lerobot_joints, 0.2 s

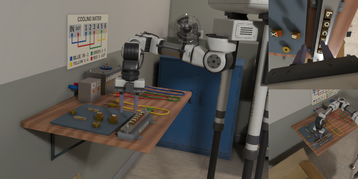R joints 43 95 -87 119 -84 90 -4, 644 127 80, 0 1 -100, -99 17 0, 42. Torso joints 661. Base. Camera 847 1292 470, -18 -95 -25, -98 17 6
{"j1.pos": 42.7, "j2.pos": 95.4, "j3.pos": -86.6, "j4.pos": 119.4, "j5.pos": -83.6, "j6.pos": 89.8, "j7.pos": -3.6, "grip.pos": 38, "t1.pos": 661.4, "forward.pos": 0.0, "left.pos": 0.0, "turn_left.pos": 0.0}

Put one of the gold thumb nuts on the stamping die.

{"j1.pos": 39.8, "j2.pos": 94.4, "j3.pos": -86.7, "j4.pos": 110.8, "j5.pos": -84.6, "j6.pos": 91.1, "j7.pos": -34.3, "grip.pos": 38, "t1.pos": 661.4, "forward.pos": -0.1, "left.pos": 0.0, "turn_left.pos": 0.0}
